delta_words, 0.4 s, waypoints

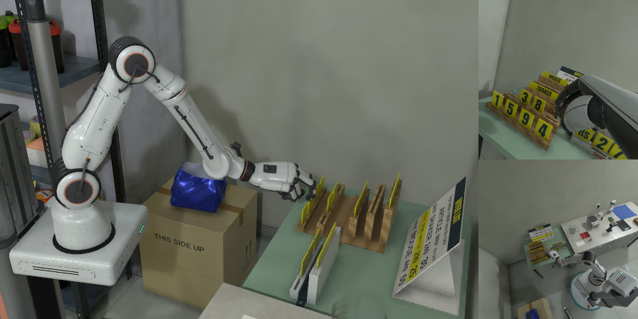R 193 870 1369, 50 84 22, 86 -46 -21, 4, tips 27 83 165, 30 113 178, 5 102 178, -14 54 84, -30 54 77. Base. Camera 1849, 0 48 88, 100 -1 0

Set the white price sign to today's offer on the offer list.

R right 3 down 48 away 22 tipaway 0t500500500m501500501r500499500l501500500 B500500500
